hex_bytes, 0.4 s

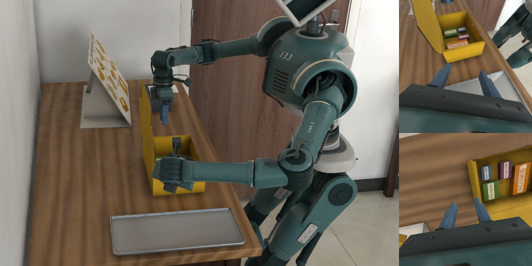R -84 853 1761, 4 99 -12, 21 -12 -97, 40. L -26 845 1358, 5 61 79, 96 20 -22, 65. Base. Camera 976, 2 46 89, 100 -4 0

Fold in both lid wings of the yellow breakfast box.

8049A7A139637E4816A297113C4797AECB053B2684800800800
